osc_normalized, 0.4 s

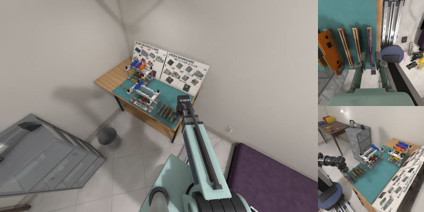R 454 313 53, 0 0 -100, 0 -100 0, 22. Base. Camera 15 210 826, 47 32 -82, 56 -83 0

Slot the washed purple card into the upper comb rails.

[0.000, 0.000, 0.000, 0.000, 0.000, 0.000, 1.00, 0.000, 0.000, 0.000]
